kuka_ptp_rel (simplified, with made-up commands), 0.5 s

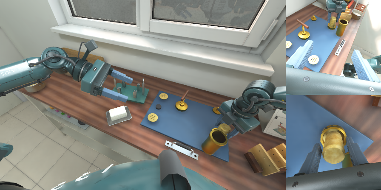R joints 101 56 -119 111 -92 69 -67, 417 -265 65, 0 0 -100, -86 -50 0, 50. L joints 64 72 -64 122 -47 48 -56, 386 122 253, 7 -91 -42, -100 -8 0, 78. Torso joints 382. Base. Camera 109 15 513, 70 13 -70, 18 -98 0

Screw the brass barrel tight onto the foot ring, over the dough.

R: PTP_REL {A1 7.44, A2 1.30, A3 2.03, A4 5.08, A5 5.28, A6 6.39, A7 2.24}
L: PTP_REL {A1 -0.11, A2 0.09, A3 0.00, A4 0.04, A5 0.07, A6 -0.05, A7 -0.17}
